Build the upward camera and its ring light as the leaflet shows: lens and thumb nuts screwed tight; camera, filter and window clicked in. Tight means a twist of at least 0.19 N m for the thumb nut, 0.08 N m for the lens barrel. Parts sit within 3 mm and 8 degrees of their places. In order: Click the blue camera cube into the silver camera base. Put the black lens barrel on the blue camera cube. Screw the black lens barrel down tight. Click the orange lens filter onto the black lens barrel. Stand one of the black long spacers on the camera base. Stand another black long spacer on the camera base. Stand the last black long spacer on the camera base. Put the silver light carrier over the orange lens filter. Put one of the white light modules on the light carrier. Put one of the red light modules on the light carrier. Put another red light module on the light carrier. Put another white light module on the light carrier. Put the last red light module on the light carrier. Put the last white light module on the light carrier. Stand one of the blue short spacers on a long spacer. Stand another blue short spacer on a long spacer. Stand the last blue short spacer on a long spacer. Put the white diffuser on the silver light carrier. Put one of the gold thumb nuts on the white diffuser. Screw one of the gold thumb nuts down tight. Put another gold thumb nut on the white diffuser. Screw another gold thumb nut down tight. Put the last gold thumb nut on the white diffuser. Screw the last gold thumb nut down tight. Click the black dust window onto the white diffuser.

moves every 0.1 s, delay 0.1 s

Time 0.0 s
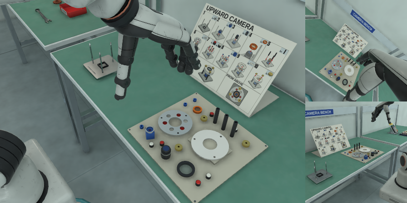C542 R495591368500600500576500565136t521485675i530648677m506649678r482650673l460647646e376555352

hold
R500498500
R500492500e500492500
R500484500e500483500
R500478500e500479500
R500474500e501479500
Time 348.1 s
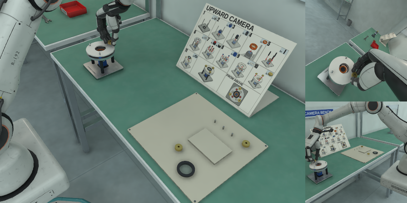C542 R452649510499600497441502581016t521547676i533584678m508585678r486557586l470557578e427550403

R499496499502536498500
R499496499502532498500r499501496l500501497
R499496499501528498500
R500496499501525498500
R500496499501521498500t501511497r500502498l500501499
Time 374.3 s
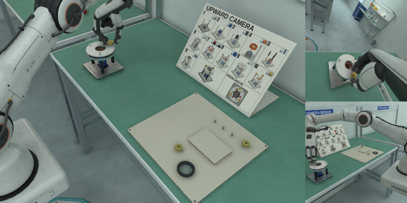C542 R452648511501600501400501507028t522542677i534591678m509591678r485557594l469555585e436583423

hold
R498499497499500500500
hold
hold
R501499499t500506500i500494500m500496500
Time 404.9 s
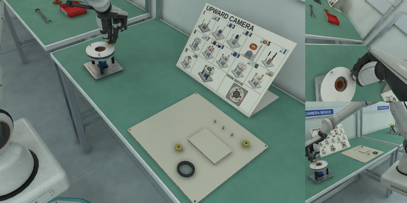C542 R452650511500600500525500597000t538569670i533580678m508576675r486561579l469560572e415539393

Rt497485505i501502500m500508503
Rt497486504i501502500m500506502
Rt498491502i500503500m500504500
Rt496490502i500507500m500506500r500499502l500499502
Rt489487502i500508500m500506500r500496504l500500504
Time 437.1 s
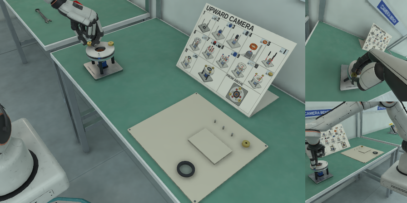C542 R429648508501600501599499490015t521548676i534584678m509585678r486560580l469560572e396548409

R498501499499541500500
R499501499499540501500
R499502499499538501500
R499502499499535501500
R500502498499529502500
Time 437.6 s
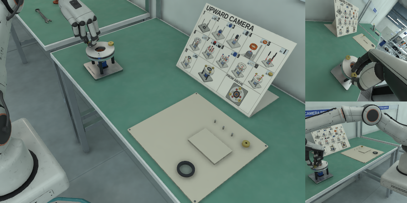C542 R430648508502600500567499425015t520548676i534583678m509585678r485561579l469560572e399571427

R501502497499525502500
R500502497499517502500
Rt503510497
R499502497500501501500
hold
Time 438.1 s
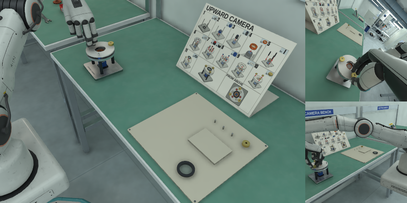C542 R430648508501600500545499410015t520547676i534583677m509584677r485561579l469560572e402583433

hold
Ri499496499m499494498
Rt501505499i500498500m500497499
R499501498499498501500t500499500i500500499m501500500
R499500498499490501500i500501500m500501500
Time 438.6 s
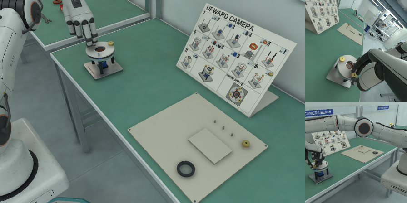C542 R430648508501600500545499411016t521546676i534583678m509584677r485561579l469560572e402583433

R498499499500481501500t500499500i500502500m500502500
R497497499500474501500t500498500i500502500m500503500
R498496499500468500500t500497500i500503500m500503500
R498496499501464500500t500498500i499503500m500503500
R497496498501461500500t500499500i500504500r500499502l500499502
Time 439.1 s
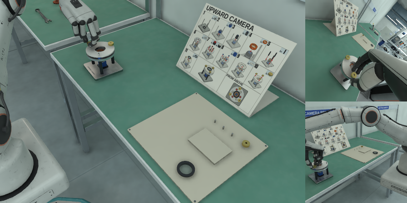C542 R429648508500600499584499445024t520543676i534588678m509589677r485561579l469560572e397563422

R498497497500460500500i500503500m500502500r501499502l499500504
R499497497500458500500t501499500i500502500r501497508l500498505
R499498497501457500500m500502500r501498505l501497508
R499497497501457501500r500499503l502498506
R500497497500456501500r499500503l501500502
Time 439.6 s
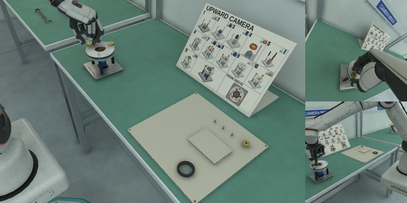C542 R429647507500600499598500521028t521542676i534591678m509592677r487558587l469556581e397543402

R502497497501456500500l501500502
R502498498501459500500r500500503
R502499498501464501500r500500503
R502499499501468501500r500500503l500499502
R501499498501475501500r500500503
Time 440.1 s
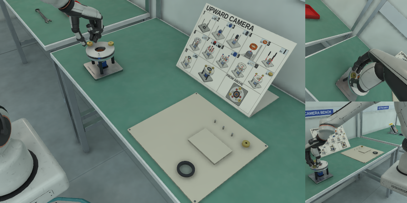C542 R429647507501600498558501581028t521542676i534591678m509592677r486558592l469556584e402535388

R501499498501479501500r500499502
R501499498501482501500l501500500
R501500498501484501500
R501500499501486501500
R501499499501487501500
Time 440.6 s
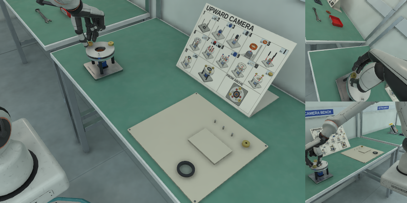C542 R429647507501600499528501596028t521542676i534591678m509592677r486557594l470556585e405534386

R501499499500488501500
R501499499500487501500
R501500499500487501500
R501500498500486501500
R501499499501484501500
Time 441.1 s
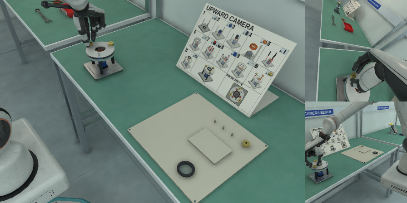C542 R429648507501600499503501600028t521542676i534591678m509592677r486557594l470556585e408535387

R500498499501481501500
R501499499500479501500
R501500499500475501500
R501500499500471501500
R501499498500466501500
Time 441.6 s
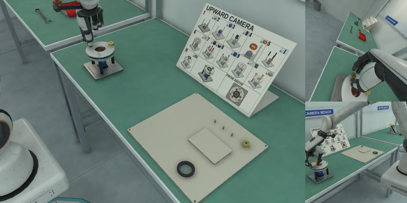C542 R429647507501600499460501592028t521542676i534591678m509592677r486557594l470556585e414539393

R502499498500462501500
R502500499499459502500
R501501499499459502500
R500501499499459501500
R500501499498459501500
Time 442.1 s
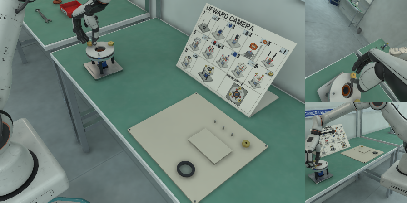C542 R430647507501600501407501538028t521542676i534591678m509592677r486557594l470556585e422553409

R500502499498460501500
R500505499498462501500
R500505499497470501500
R500503499497485500500
R499501498498496500500
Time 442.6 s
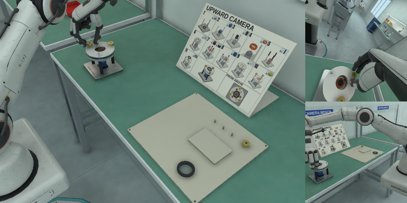C542 R430649508500600500402500480028t521542676i534591678m509592677r486557594l470556585e425574424

hold
hold
hold
Ri500499500
Rt500504500i500496500m500496500
hold
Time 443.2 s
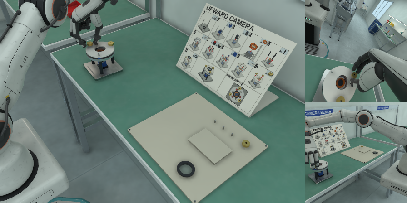C542 R430649508500600499402500480028t521542676i534590678m509592677r486557594l470556585e425575424

R500498499501502499500i500496500m500496500
R500498499501515499500t500498500i500496500m500496500
R500498499501529500500i500496500m500496500
R501497498501537501500i499500500m500496500
R501497498502540500500t500502500i499499500m499500500
